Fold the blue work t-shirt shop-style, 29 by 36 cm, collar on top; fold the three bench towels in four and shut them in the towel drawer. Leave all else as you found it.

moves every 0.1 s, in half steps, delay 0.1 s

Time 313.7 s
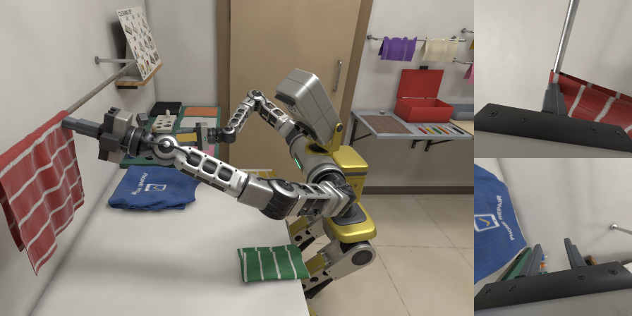C528 R439634537401504489496400499044e524614606 L408562402405470497470595499000e526610401

L499500526
L498500528
L498498528
L499498526
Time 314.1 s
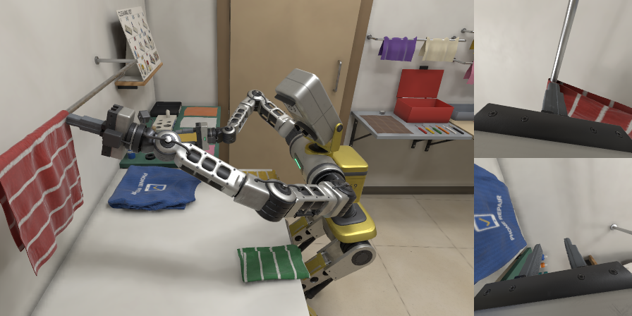C528 R439634537401504488496400499044e524614606 L408562408405470497470595499000e524612402

L499500526
L498500528
L498500528
L499498526
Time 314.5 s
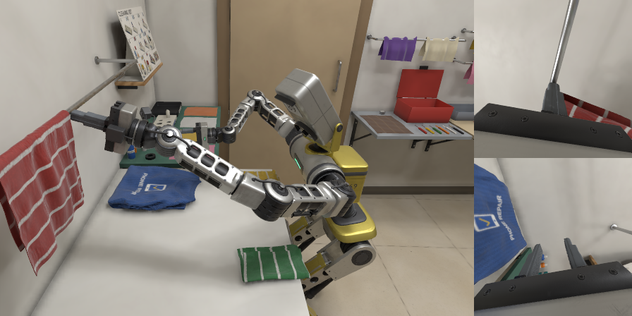C528 R439634537401504489496400499044e524614606 L407562413405470497470595499000e523613403

L498500523
L499500519
L499500512
hold
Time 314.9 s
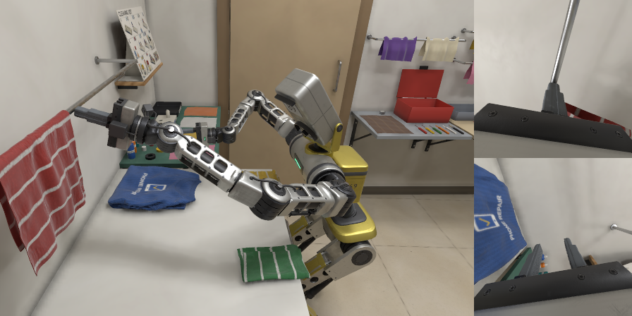C528 R439634537401504489496400499044e524614606 L407562417405470497470595499000e521613405

hold
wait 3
L501502496
L504502491
L509502484
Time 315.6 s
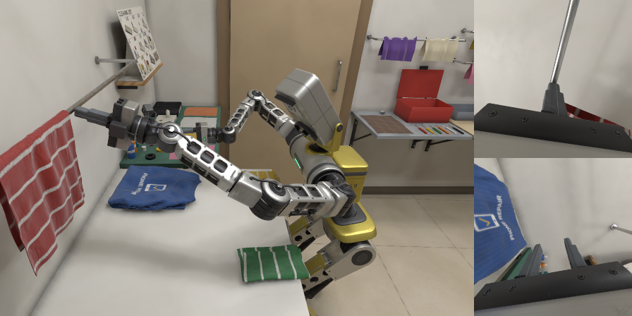C528 R439634537401504488496400499044e524614606 L407562417405470497470595499000e521613405

L511502478500502503500
L507500473
L502500470500500500500
L501498467
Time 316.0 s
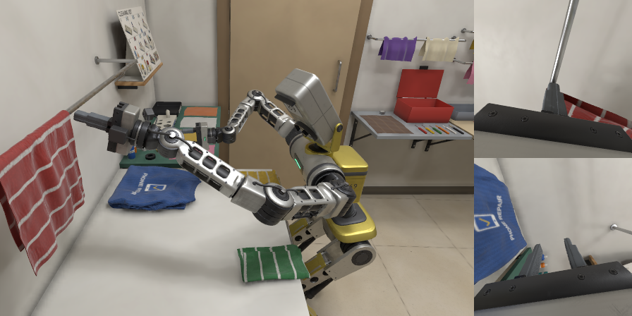C528 R439634537401504488496400499044e524614606 L409562411405469497469595499000e524614401

L501500464
L501502464
L500500468
L498500474
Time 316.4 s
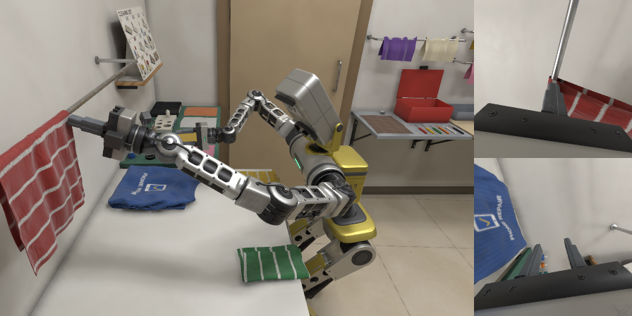C528 R439634537401504488496400499044e524614607 L409562404405469497469595499000e525612400

L495500479
L493498485
L493496493
L493496495
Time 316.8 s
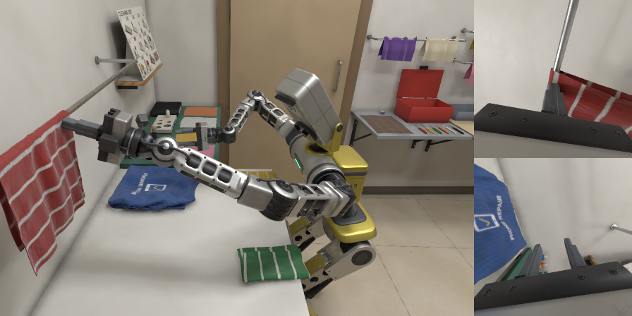C528 R439634537401504489496400499044e524614606 L408562400405469497469595499000e526610400

L494496498
L494500501
L493500500
hold
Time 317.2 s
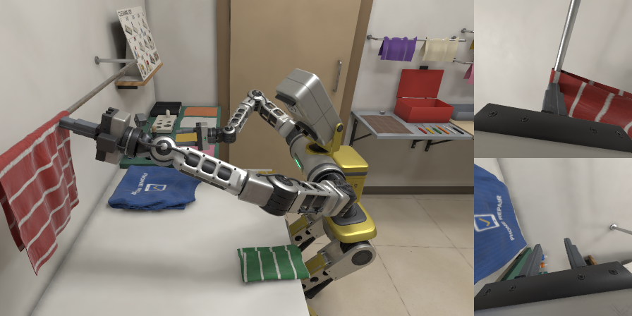C528 R439634537401504488496400499044e524614606 L407562400405469497469595499000e525608402

L492500501
hold
hold
hold
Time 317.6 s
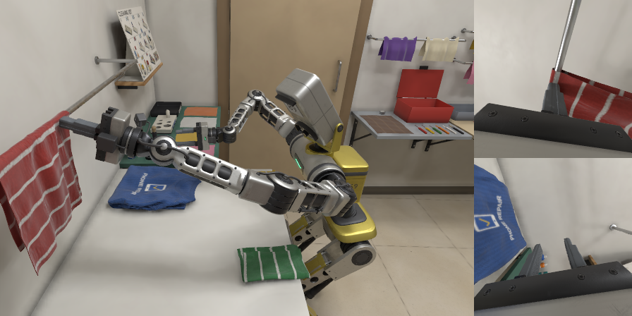C528 R439634537401504488496400499044e524614606 L408561400405469497469595499000e526608403

hold
hold
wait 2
L492502501
L493502503
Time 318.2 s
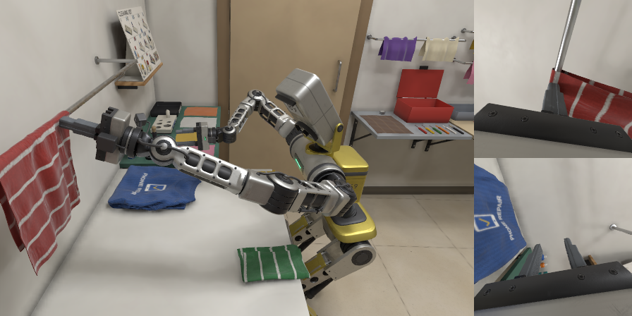C528 R439634537401504488496400499044e524614606 L408561400405469497469595499000e526607403

L496502502
hold
L494502505
L494502508
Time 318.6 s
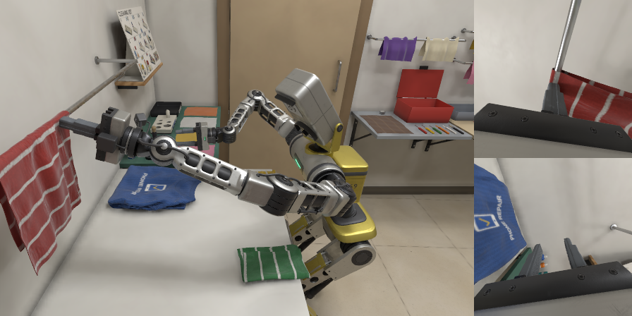C528 R439634537401504489496400499044e524614607 L408561400405469497469595499000e526608402

L494502515
L493502520
L494502523
L494502525
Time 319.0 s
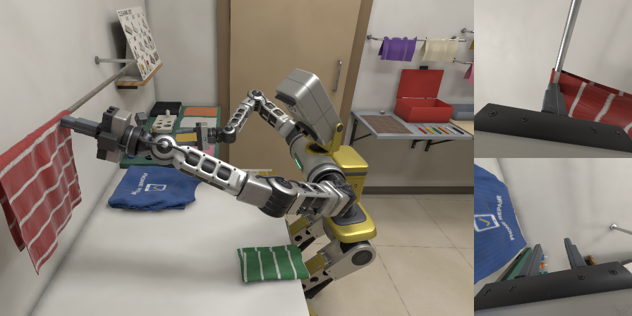C528 R439634537401504488496400499044e524614606 L407561401405469497469595499000e525609402

L494500523
L495500518
L492502514
L493502510
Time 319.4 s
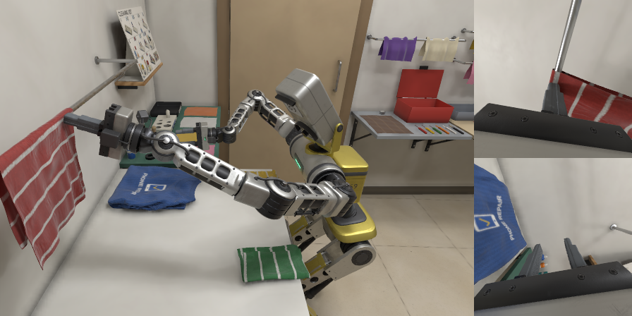C528 R439634537401504488496400499044e524614606 L407561405405469497469595499000e524611402

hold
hold
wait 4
L493502510
L494502515
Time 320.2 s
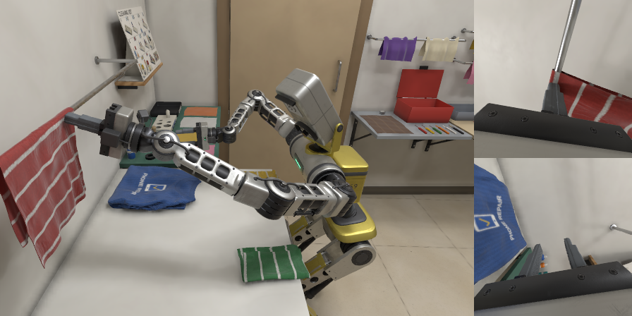C528 R439634537401504488496400499044e524614606 L407561406405469497469595499000e524611403

L493502524
L494500530
L493502534
L493502534
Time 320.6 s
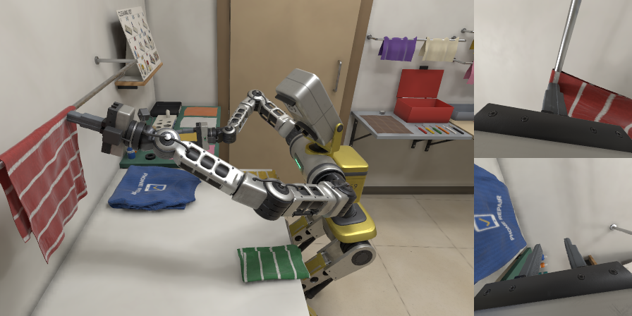C528 R439634537401504489496400499044e524614606 L407561409405469497469595499000e523612403

L493500534
L493500534
L493500534
L493502534
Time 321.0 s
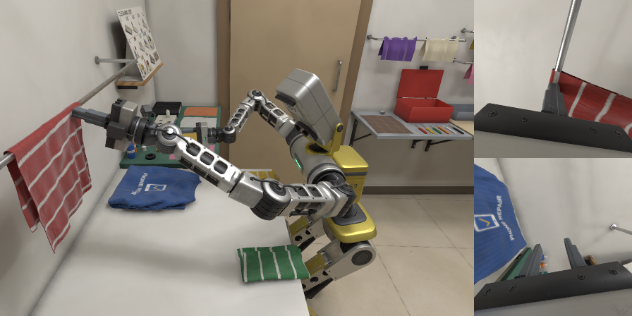C528 R439634537401504489496400499044e524614606 L407561416405469497469595499000e521613405

L493502534
L494500533
L494500533
L494500533
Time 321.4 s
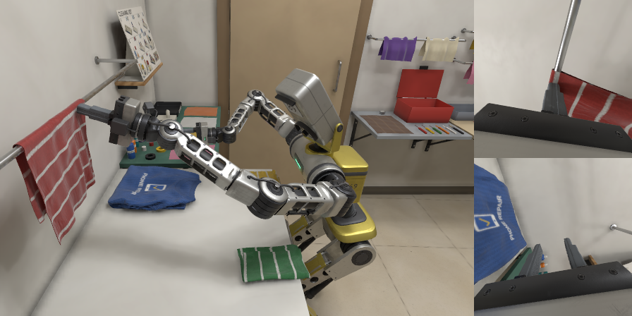C528 R439634537401504489496400499044e524614606 L407562422405469497469595499000e520614407

L493500534
L493502531
L493502531
L493500531
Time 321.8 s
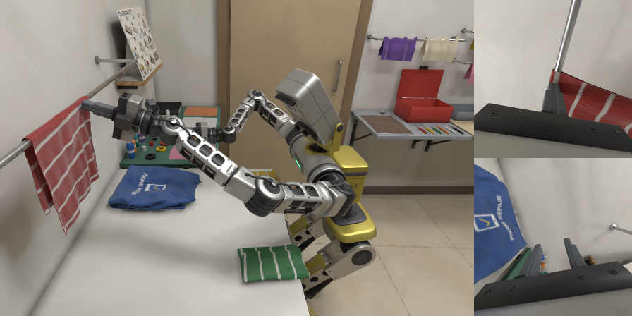C528 R439634537401504489496400499044e524614606 L407562429405469497469595499000e518614410

L493500531
L493500531
L493500531
L495500531
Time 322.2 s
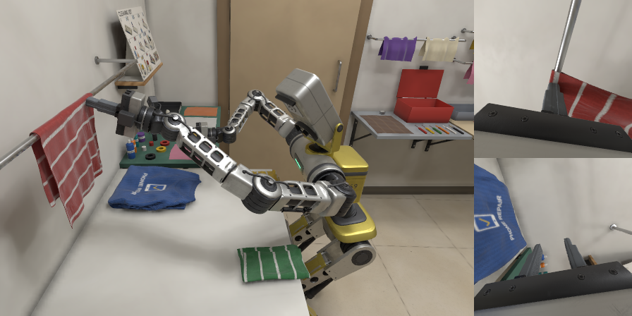C528 R439634537401504489496400499044e524614606 L406562436405469497469595499000e516614413

L495500531
L494500530
L495500528
L494500530
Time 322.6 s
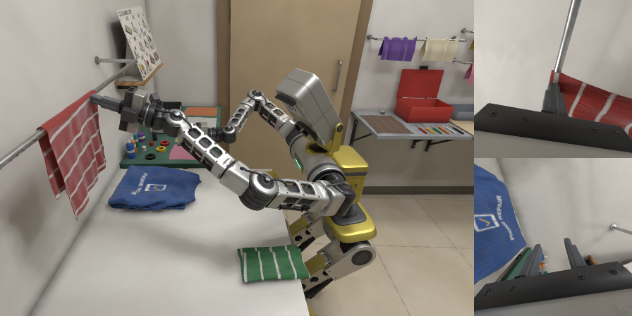C528 R439634537401504489496400499044e524614606 L406562441405469497469595499000e515614416

L494500530
L494500530
L493500531
L492500529
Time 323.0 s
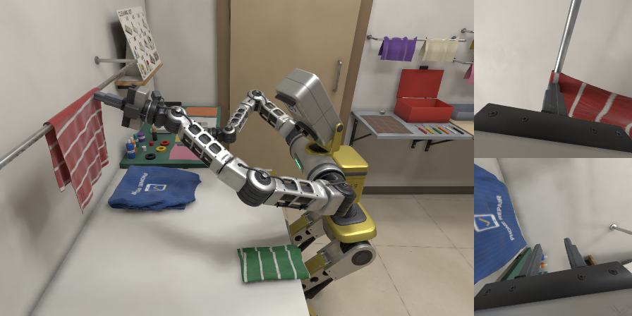C528 R439634537401504489496400499044e524614606 L406562448405469497469595499000e514614420

L494502530
L494502530
L494500530
L495498528
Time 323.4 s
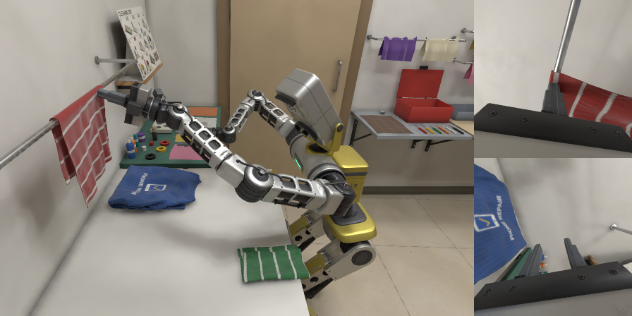C528 R439634537401504489496400499044e524614606 L406562454405469497469595499000e513614424

L495500528
L495500528
L494500530
L494500530
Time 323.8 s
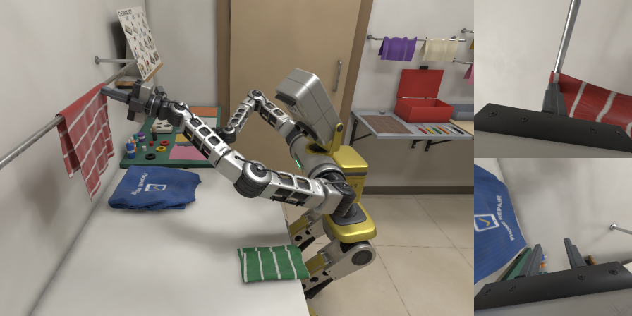C528 R439634537401504489496400499044e524614606 L406562460405469497469595499000e512613428

L494500530
L495500528
L496500524
L495498518
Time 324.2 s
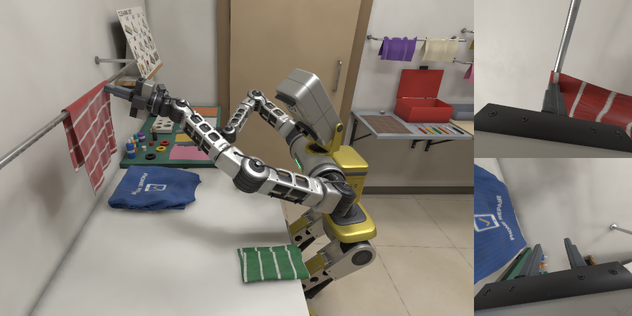C528 R439634537401504489496400499044e524614606 L405562467405469497469595499000e511613433

L495498511
hold
hold
hold
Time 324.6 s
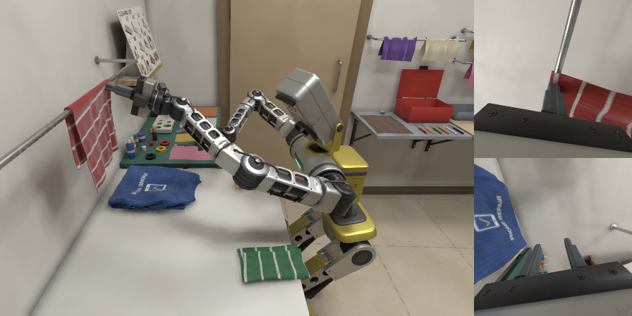C528 R439634537401504489496400499044e524614606 L405561469405469497469595499000e511612436

hold
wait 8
L501502498
R498502499499500502500 L510504500
R498500496499500504500 L523506499
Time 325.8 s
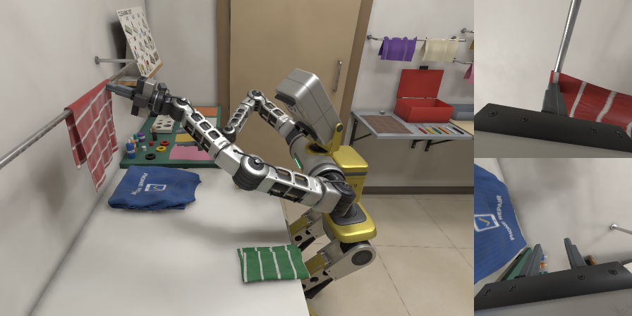C528 R439634537401504489496400499044e524614607 L406562469405469497469595499000e511612435

R499498492498500506500 L533506499
R498498489498500506500 L534512497
R495498487499500504500 L532516496500500500510
R494498484498498506500 L531520495500500500506
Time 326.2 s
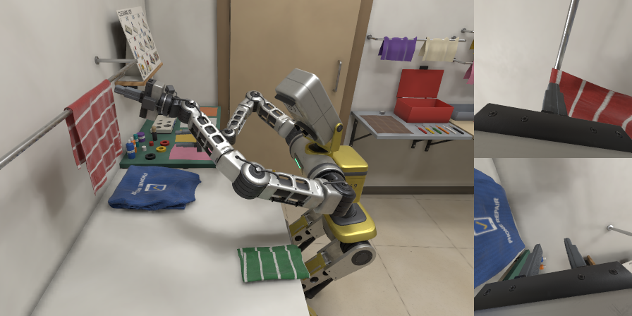C528 R438634535401500488500400500044e522615605 L412564469405469497469595499000e511615428

R494496481499498509500 L530522489499500502509
R494498474499498509500 L531532480500500503500
R493496461499496512500 L532542469500500503504
R492494453498496513500 L530552457499500504500
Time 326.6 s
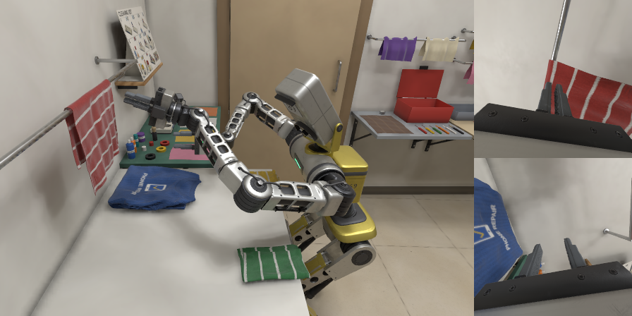C528 R437633530401494487506400501044e518616602 L419570466405468497468595499013e512619419

R488494448496496512500e465498456 L528556449501500506504e523542433
R489496443499494512500e466498451 L528562444501500506500
R490494441499494512500e467502450 L523564443499500504505
R487494442498496513500 L514564446499500504500
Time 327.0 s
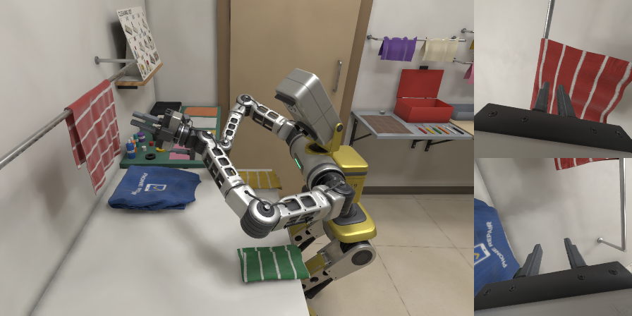C528 R435632518403485483515401503044e511616593 L426583455407464497464593499022e517629405

R486492444498496513500 L507562449499500504504
R486492444498496513500 L504564449500500507500
R484490442497496515500 L501566450499500509505
R481490440497496515500e476510444 L500570448499500509500
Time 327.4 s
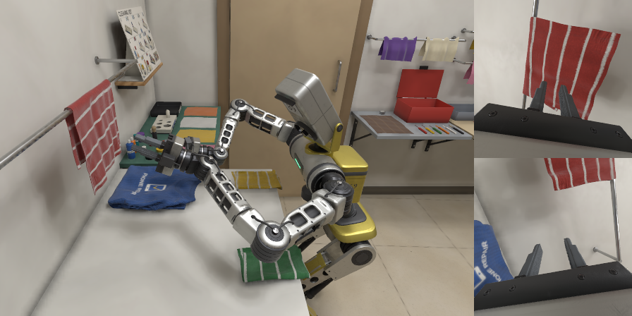C528 R431630506405474481525403505044e504618582 L428597443408460497460592499031e523639395

R480490442497494515500e480506442 L501570450500500510504
R480488442497494515500 L502566452500500510500
R479488443497496515500 L501562457499500509504e527536482
R479488446497496515500 L501552464500500507500e521526488
